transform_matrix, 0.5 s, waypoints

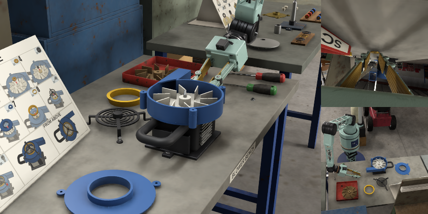R 656 -310 31, 54 73 -42, -80 60 1, 36. Base. Camera 817 1106 603, -3 -92 -40, -100 3 0
matrix: -0.258 -0.801 0.539 0.656 -0.336 0.598 0.728 -0.310 -0.906 0.007 -0.424 0.031; gripper: 0.036
base: 0.000 0.000 0.000

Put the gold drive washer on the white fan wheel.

matrix: -0.251 -0.802 0.542 0.656 -0.340 0.597 0.726 -0.310 -0.906 -0.002 -0.423 0.037; gripper: 0.031
